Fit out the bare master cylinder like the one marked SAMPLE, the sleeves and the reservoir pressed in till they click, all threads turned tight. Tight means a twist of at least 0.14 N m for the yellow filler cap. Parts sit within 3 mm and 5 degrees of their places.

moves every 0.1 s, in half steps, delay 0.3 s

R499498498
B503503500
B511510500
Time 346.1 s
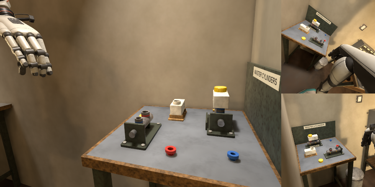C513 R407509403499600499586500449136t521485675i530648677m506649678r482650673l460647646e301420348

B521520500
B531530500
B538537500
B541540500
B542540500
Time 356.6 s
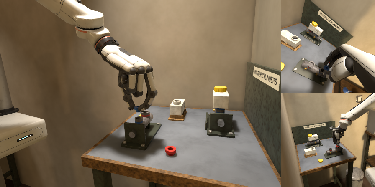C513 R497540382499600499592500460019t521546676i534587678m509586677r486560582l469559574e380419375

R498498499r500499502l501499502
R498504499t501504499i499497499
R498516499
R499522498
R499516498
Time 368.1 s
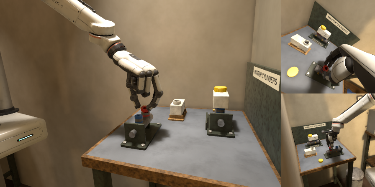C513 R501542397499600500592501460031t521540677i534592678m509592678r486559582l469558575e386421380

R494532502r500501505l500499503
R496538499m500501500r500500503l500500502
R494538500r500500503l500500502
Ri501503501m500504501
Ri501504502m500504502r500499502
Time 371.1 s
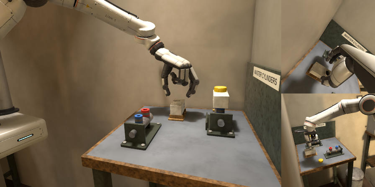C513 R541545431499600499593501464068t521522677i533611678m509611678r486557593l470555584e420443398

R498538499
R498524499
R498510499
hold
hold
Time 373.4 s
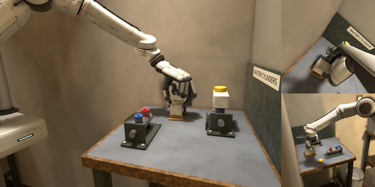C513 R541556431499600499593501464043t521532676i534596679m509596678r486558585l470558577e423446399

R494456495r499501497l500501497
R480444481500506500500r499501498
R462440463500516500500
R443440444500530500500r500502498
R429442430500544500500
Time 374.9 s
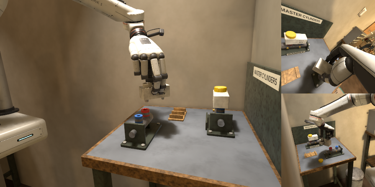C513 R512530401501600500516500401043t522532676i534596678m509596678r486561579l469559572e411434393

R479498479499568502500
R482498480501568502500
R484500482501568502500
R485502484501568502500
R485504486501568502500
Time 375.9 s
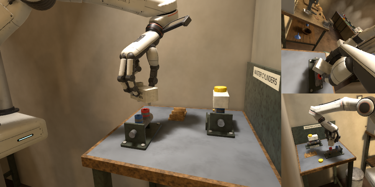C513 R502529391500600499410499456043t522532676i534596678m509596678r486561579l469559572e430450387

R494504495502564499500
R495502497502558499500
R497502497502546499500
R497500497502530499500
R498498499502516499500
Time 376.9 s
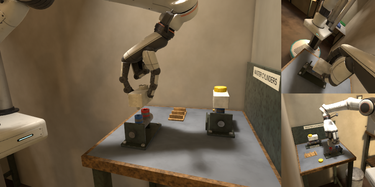C513 R501531390499600500407499537043t522532676i534596678m509596678r486561579l469559572e432450376

R496522499
R496514499
R498510499
R498508499
R498508499
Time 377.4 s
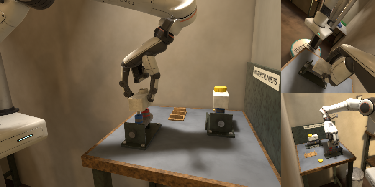C513 R501536390499600499407499536043t522532676i534596678m509596678r486561579l469559572e432450377

R498510499
R498510499
R498508499
hold
hold
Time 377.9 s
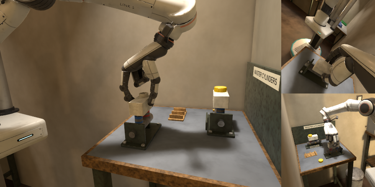C513 R501539390499600500407499536043t522532676i534596678m509596678r486561579l469559572e433451377

Rt504530493i498485496m499487495r500500501l501500501
Rt506548483i497476492m498478491r500500502
Rt507557477i496471490m498473488r500500501
R496502501t507558476i496469489m499472488r499501499
R496504501m499472488l500500499
R498510501
R498518499
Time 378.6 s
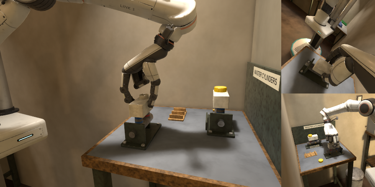C513 R501540390500600500407500536041t522533676i534595678m509595678r486561580l469559573e433451377

R498528499
R498536499
R498542499
R498542499
hold
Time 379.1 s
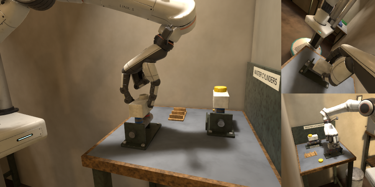C513 R501540390500600500407500536041t522534676i534595678m509595677r485561580l469559573e433451377

hold
R498526499
R498512499
R498504499
R498498499
R498496499
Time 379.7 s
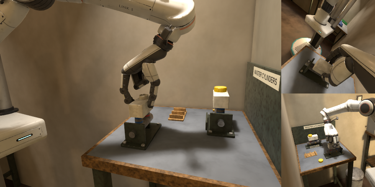C513 R500540390500600499407500536041t522533676i534595678m509595677r485561580l469559573e433451377

R498494499
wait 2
Rt502531492i498484496m500485495
Rt501500500i500499500m500499500
Rt500499500i500501500m500501500
Rt500499500i500501500m499501500
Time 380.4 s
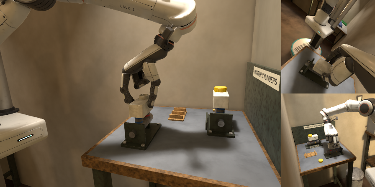C513 R501540390499600500407500536041t522533676i534596678m509596678r485561580l469559573e433451377

Rt500499499i500502499m500502499
R496494499t500498499i500502499m500502499
R496476501t500494499i500508499m500508499r500497504l501498503
R496458501498498501500t500493500i500510500m500509500r501496505l501497505
R498456501498492501500t500496500i500507500r500498509l501497508
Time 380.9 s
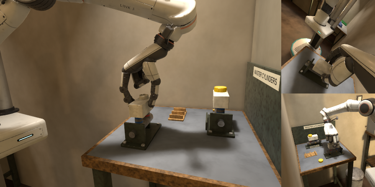C513 R501539389499600500407500536048t522530676i534599678m509599678r485561580l469559573e433451377

R497466503500482500500t500499501r500499506
R497472509500464500500l500500504
R497474518498448501500t500501500r500500503l501500502
R499478523499438502500r500500503l501500503
R497482526499434502500r500500503
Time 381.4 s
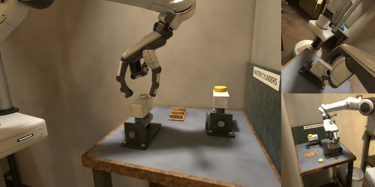C513 R501529390500600500402500521062t522524677i534608678m509608678r486557589l469556581e432450379

R498486528498432501500r500500503
R498488528498432501500l500500501
R498490528498432501500
R496492528498434501500
R497492530498434499500
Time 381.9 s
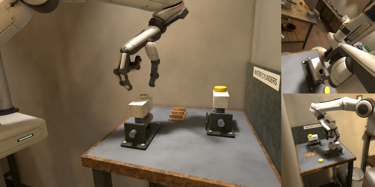C513 R501524397500600500408500460061t522525676i534608678m509608678r486557593l470556584e430449389

R499494530498434499500
R498496528500434500500
R498498528500434500500
R499498530499434498500
R499500530499434498500
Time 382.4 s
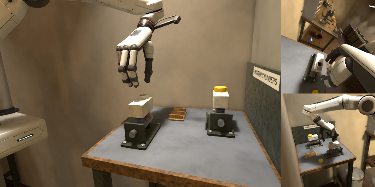C513 R501523406499600500456499410061t522525676i534608678m509608678r486557594l469556585e419442396

R498504528499434498500
R500506527501434498500
R499508530501436498500
R498512528501436498500
R500516527501434498500
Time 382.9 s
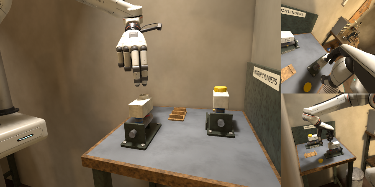C513 R502524413499600499513499401061t522525676i534608678m509608678r486557594l469556585e406432396

R500520527501434498500
R500524527501434498500
R499530525502434499500
R499540523502436499500
R499550523501436498500
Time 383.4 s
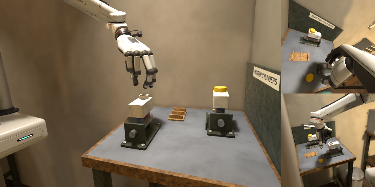C513 R502531422499600499574500433061t522525676i534608678m509608678r486557594l469556585e394425392

R500566521501438498500
R500578515504444499500
R500572506504462499500
R498552501503480497500
R498526501503492497500
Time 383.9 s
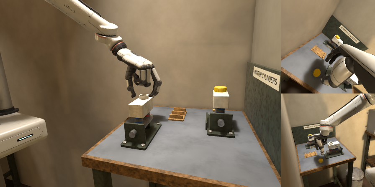C513 R502546428498600498598501480061t522525676i534608678m509608678r486557594l469556585e393424389

hold
hold
hold
R499500498500500500500
hold
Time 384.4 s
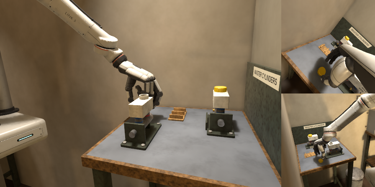C513 R502553429500600500599500490061t522525676i534608678m509608678r486557594l469556585e396425389

R499506498
R499520498
R498536499
R498542499
R498538499500500500500
R499528496
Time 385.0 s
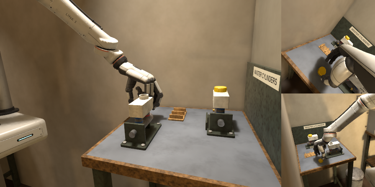C513 R502557428500600499599500490061t522525676i534608678m509608678r486557594l469556585e398426390

R499514498
R498504499
hold
hold
hold
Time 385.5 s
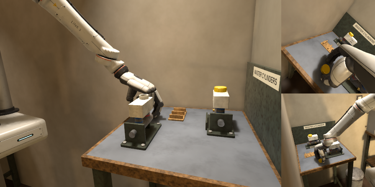C513 R502565428499600499600501490061t522525676i534608678m509608678r486557594l469556585e402429392

Rt499505500i500495500m500495500
Rt499510500i500490500m500489500
Rt500511500i500489500m500488500
Rt500510500i499489500m500489500
Rt500508500i499496500m500495500
Rt500501500i500496500m500496500
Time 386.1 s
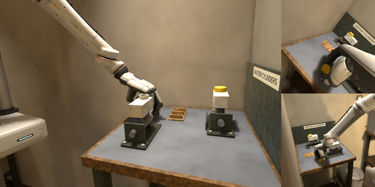C513 R502565428499600499600501490044t521533676i534599678m509598678r486557594l469556585e402429392

Ri500500499m500499500
Rt501503499i500498500m500497499r500500497l501500497
Rt501506499r500500496l501501496
Rt501507499i499496500m500496499r500500496
Rt500507499r500500496l501501496
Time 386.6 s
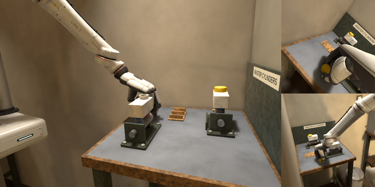C513 R502565428499600499600501490037t521536676i534594677m509593678r486557594l469556584e402429392

Rt500507499i500496499m500496499r500500496
Ri500496499r500501496l501501497
R499490498500496500500r500501496l500501497
R499472498500490500500
R498458499500480500500r500501496l500501497
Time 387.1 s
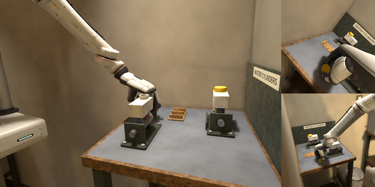C513 R502565428499600499600501490035t522537676i534593678m509593678r486557587l470557578e402429392

R497454497500472500500
R497456497501468502500r499501497l500501497
R498464494501472502500
R501468496500476500500r499502498
R499474496500478500500
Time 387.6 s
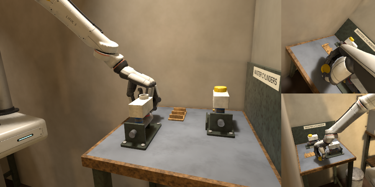C513 R502556428499600499600501507035t521537677i534593678m509593678r486559582l470559574e396425387

R498474494502480499500
R498476494502480499500
R498476494501478502500
R498476494501478502500
R498476492500478500500
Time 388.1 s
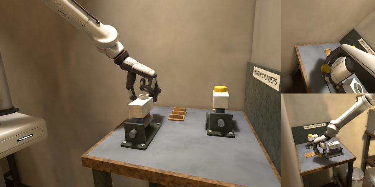C513 R502549427499600499596501529035t521537677i534593678m509593678r485560580l469559572e393423383

R497472490500474500500
R499470490501470502500
R500466485502464501500
R499464482502458499500
R499458477502452499500
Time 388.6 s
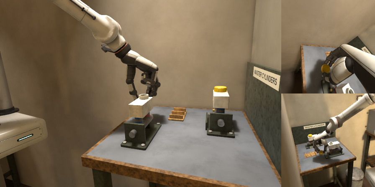C513 R502542425499600498587502550035t521537677i534593678m509593678r485560580l469559572e392422380

R498458473501444502500
R498458467501438502500
R499462463501436502500
R499466456499434504500
R500472452499434504500
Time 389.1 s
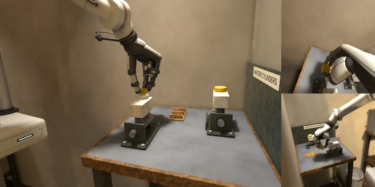C513 R503531420500600499556501583035t521537677i534593678m509593678r485560580l469559572e396423376

R500478450499434504500
R499484448499434504500
R498490446497436505500
R500498444497436505500
R500508450497446505500
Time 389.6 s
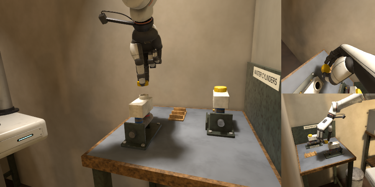C513 R504523407501600500489500599035t521537677i534593678m509593678r485560580l469559572e411431373

R499518461497462503500
R497518476497478503500
R497510489497490503500
hold
hold
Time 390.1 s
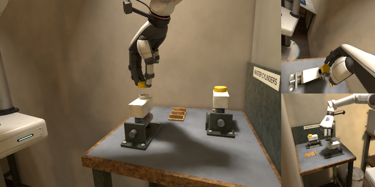C513 R504524396501600501450499586035t521537677i534593678m509593678r485560580l469559572e423440371

hold
hold
R496498499498500501500
R495500497
hold
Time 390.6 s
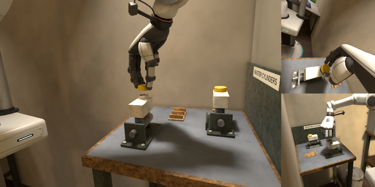C513 R504525395499600500448500585035t521537677i534593678m509593678r485560580l469559572e424441371

hold
hold
R496506501
R495516504502500499500
R494518502
R498512499
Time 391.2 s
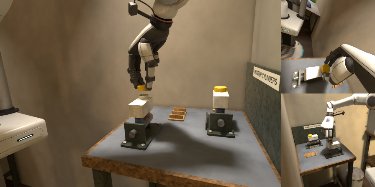C513 R504526395499600499448500585035t521537677i534593678m509593678r485560580l469559572e424441372

R498508499
R498510499
R498510499
R498508501
hold
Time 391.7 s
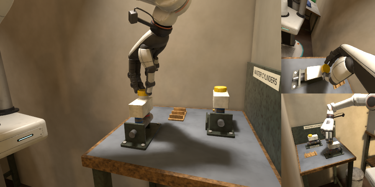C513 R504530396499600500448500585035t521537677i534593678m509593678r485560580l469559572e425442371

hold
R496500501500518500500t501510498m500496498
R498500499500540500500t502515497i499494499m500493498
R498498499502562499500
R498498499501580498500t502516496i499493498m500493498
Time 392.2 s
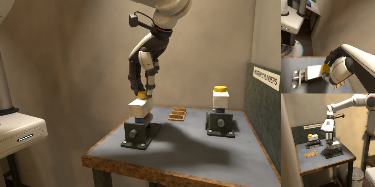C513 R504532396499600500452500588035t521536677i534593678m509592678r485560580l469559572e424441371

R498500499501594498500r500501499
R498500499501598498500
R498498499501594498500
R496498499499588496500
R496500499499580496500
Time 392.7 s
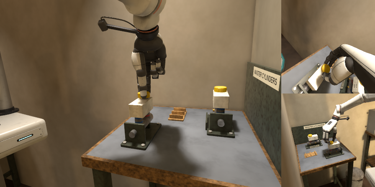C513 R504532395497600500534501594034t522537676i534592678m509591678r486561579l469559572e406428369

R496500499499568496500
R498498499499562496500
R498500499499552498500
R496500499499544498500
R498500499498540499500
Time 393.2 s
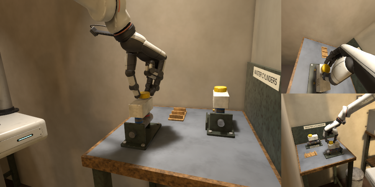C513 R504532395498600500583501555034t521537676i534592678m509591678r486561579l469559572e387421372

R498498501498536499500
R498500501499534498500
R498500501499532498500
R498498501498532499500
R498500501498532501500
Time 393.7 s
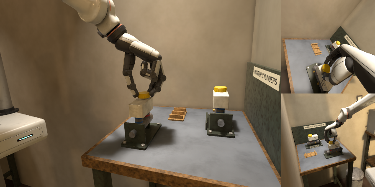C513 R504532395499600501598501521034t521537676i534592678m509592678r486561579l469559572e381419374

R498500501500532500500
R498500501500534500500
R498500499498538501500
R498500501498544501500t504516497
R498500501498554501500
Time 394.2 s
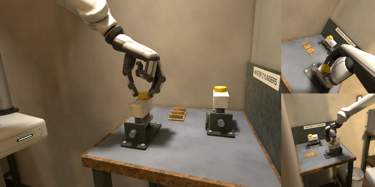C513 R504532395499600501600501490034t520537676i534592678m509592678r486561579l469559572e380419375

R498500499498564501500
R498500501498574501500
R500500500498586501500
R500500500498592501500
R500500500498596501500
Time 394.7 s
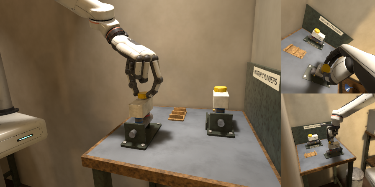C513 R503532395499600501580501440033t522538677i534593678m509592678r486561579l469559572e386421380

R499500498499598502500
R500500500499600502500
R500500500499600502500
R499500498501598502500
R499500498501598502500
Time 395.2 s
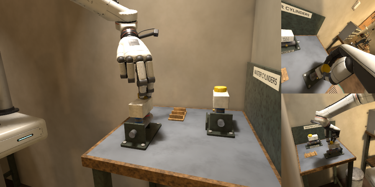C513 R503532395500600500500500400034t522538677i534593678m509592678r486561579l469559572e408431391

R498500499501596502500
R498500499502600501500
R498500499502602501500
R499500498502598501500
R499500498502592501500
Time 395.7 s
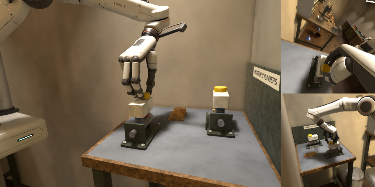C513 R503532395500600499420500441034t522538677i534593678m509592678r486561579l469559572e428449391

R498500499502586499500
R498500499502582499500
R498500499504574499500
R498498499504558499500
R498498499504540499500
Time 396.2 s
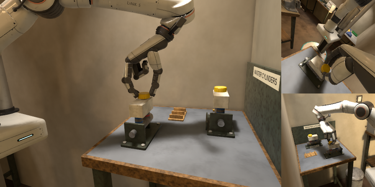C513 R504532396499600498404500528033t522538677i534593678m509592678r486561579l469559572e435455382

R498500499504522499500
hold
hold
Rt501512497i499495499m500494498
Rt500504499i500498499m500498499
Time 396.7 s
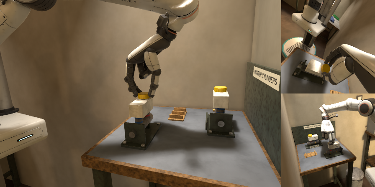C513 R504532396499600500414499552034t522538677i534593678m509592678r486561579l469559572e433451377

Rt500499500i500501500m500501500
R496498499500498500500t500499500
R496498499500484500500t500498500i500502500m500502500
R498498499500468500500t500498500i500503500m500503500
R498500499498450501500t500495500i500506500m500508500r500499502l500499502
R496500499498432501500
R496498501498424501500t499498500i499504500r500497508l501497507
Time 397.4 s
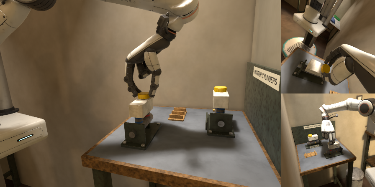C513 R503532396499600501410499544039t522534677i534595678m509594678r486561579l469559572e434452378

R496498501498418501500r500498506l501499504
R496500499498414501500l502497505
R496498499498408499500r500500503l501498504
R495498497498402499500r500500503l501498504
R497496497496402499500r500500503
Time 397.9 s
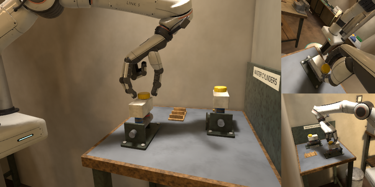C513 R503532395499600501405500470049t521531677i533601678m509601678r486558587l469556578e433453388

R498496499496404499500r500500503l501500502
R498496501498402499500r500500503l500501502
R498496499499402498500r500500503
R498496499499404498500r500499502l500501501
R498496501499404498500
